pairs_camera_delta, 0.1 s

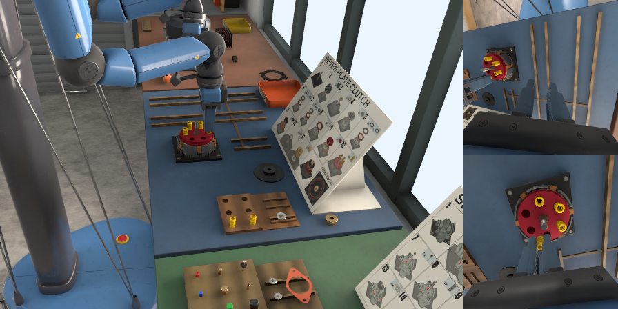R -62 -81 1187, -4 82 57, -16 -56 81, 12. L -123 -271 1319, -7 96 25, 5 -25 97, 24. Base. Camera 697, 4 -82 -57

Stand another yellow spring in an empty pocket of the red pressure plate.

R: position x=-4 y=-6 z=+10 rotation rx=+0.2 ry=-0.1 rz=+0.2 grip=-12 | L: position x=+0 y=+0 z=+0 | base forward=+0 left=+0 turn_left=+0.0
